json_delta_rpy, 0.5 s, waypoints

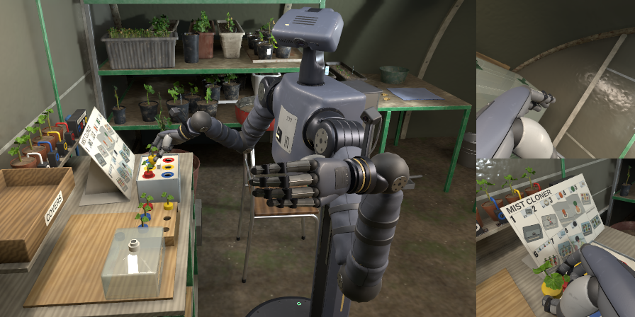R 499 -304 214, 63 25 -73, 35 -94 -1, 13, tips 16 28 124, 15 66 125, 7 45 63, -10 43 56, -22 42 51. L 360 487 530, 86 -49 -13, -50 -79 -36, 96, tips 15 12 123, 21 -106 124, 4 -106 125, -13 -107 122, -28 -104 102. Base. Camera 564 1028 828, -25 -87 -43, -96 27 0

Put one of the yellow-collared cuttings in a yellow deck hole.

{"right": {"position": {"x": 2.5, "y": -110.7, "z": -23.9}, "rotation": {"roll": -0.2, "pitch": -0.1, "yaw": 0.6}, "grip": 0.00, "thumb": {"thumb_x": 0.9, "thumb_y": 10.2, "thumb_z": -2.5}, "index": {"index_x": 1.4, "index_y": -8.7, "index_z": -2.1}, "middle": {"middle_x": 0.0, "middle_y": 0.0, "middle_z": -0.1}, "ring": {"ring_x": -0.1, "ring_y": 0.2, "ring_z": -0.1}, "little": {"little_x": 0.5, "little_y": -0.4, "little_z": 0.3}}, "left": {"position": {"x": 0.0, "y": 0.1, "z": -0.2}}}
